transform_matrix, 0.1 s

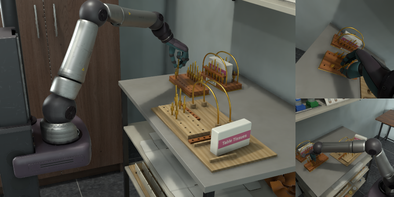R 625 284 102, 0 0 -100, 99 -15 0, 5, tips 15 37 124, 24 58 126, 6 56 125, -10 42 56, -22 42 51. Base. Camera -50 -1226 668, 30 86 -41, 94 -33 0
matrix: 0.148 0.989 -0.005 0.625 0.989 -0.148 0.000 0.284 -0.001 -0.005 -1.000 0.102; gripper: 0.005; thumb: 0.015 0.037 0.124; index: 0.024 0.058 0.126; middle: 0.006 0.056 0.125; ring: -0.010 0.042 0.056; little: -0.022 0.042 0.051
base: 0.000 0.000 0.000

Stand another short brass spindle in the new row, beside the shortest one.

matrix: 0.172 0.985 0.000 0.627 0.985 -0.172 0.002 0.294 0.002 -0.001 -1.000 0.085; gripper: 0.000; thumb: 0.016 0.044 0.122; index: 0.023 0.054 0.124; middle: 0.006 0.052 0.124; little: -0.021 0.041 0.052
